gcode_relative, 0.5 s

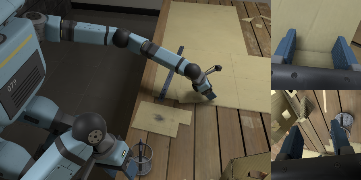R 623 -325 245, 42 -2 -91, -89 20 -42, 50. L 919 276 28, 63 16 -76, 24 -97 0, 64. Camera 711 -611 823, -14 71 -69, 98 19 0

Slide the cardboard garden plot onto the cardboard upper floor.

T1 G91 G1 X0.0 Y0.1 Z0.0
T2 G91 G1 X-16.1 Y2.8 Z7.2 A0.2 B0.5 C5.4 S64.1
